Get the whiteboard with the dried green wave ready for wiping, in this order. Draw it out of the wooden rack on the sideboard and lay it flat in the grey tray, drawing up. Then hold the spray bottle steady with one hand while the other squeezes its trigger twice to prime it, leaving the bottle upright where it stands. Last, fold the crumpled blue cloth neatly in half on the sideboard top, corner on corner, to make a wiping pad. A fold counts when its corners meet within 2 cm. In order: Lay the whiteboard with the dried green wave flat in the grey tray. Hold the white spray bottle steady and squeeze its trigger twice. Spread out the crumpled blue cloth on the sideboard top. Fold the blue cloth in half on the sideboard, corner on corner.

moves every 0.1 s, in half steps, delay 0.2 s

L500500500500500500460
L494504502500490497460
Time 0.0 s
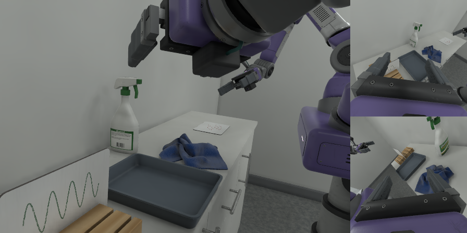C514 R546523464431533435448541575094e616435496 L493502334461536585592508539094e562435320

L482512507502476490460
L477516510502470487500
L475518508501468486500
L477518507501466486500
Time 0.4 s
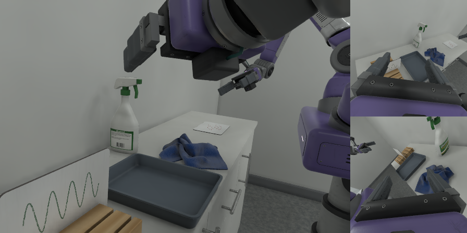C514 R546523464431533435448541575094e616435496 L491504335453537580587503549094e563434321

L477518507501466486463
L477516507501466486500
L477518507501466486500
L477518507501466486500
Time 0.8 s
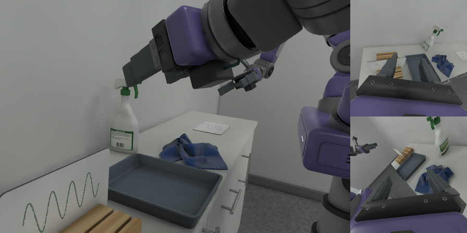C514 R546523464431533435448541575094e616435496 L486508336440541569574495567058e565430324

L478518508502466487500
L480516507502466487500
L478518505501468486500
L478518505501468486500
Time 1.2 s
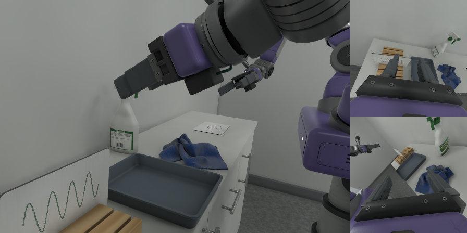C514 R546523464431533435448541575094e616435496 L480512338428547550550486585050e567428328

L480518507501466486500
L481518506501466486500
L481518506501466486500
L481518506502466487500
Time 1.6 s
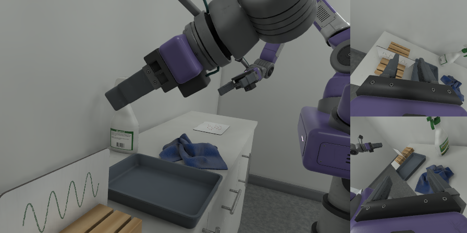C514 R546523464431533435448541575094e616435496 L476516339423555532525481595050e567426330

L481518506502466487500
L483518504501468486500
L485516505502470487500
L488516505501474489500e474496546
